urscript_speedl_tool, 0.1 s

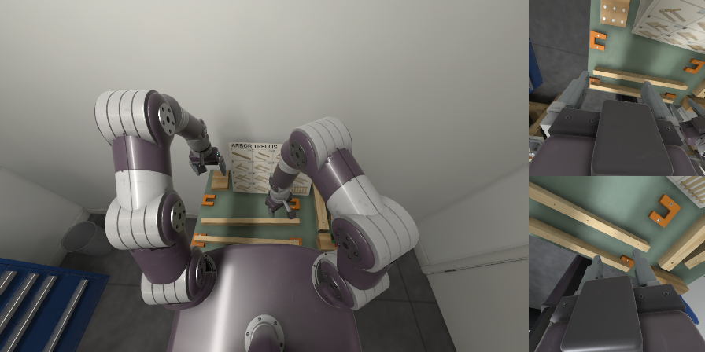R 56 724 317, 1 100 -1, 80 0 59, 55. L -218 612 437, 0 100 0, 100 0 0, 94. Base. Camera 905, 0 83 56, 100 0 0

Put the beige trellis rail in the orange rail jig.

speedl(in_tool([0.071, -0.065, 0.068, -0.07, 0.05, -0.59]), a=5) # right
rq_move(106) # right
speedl(in_tool([0.000, 0.000, 0.000, 0.00, 0.00, 0.00]), a=5) # left
rq_move(0) # left
set_base([0.000, 0.000, 0.00])
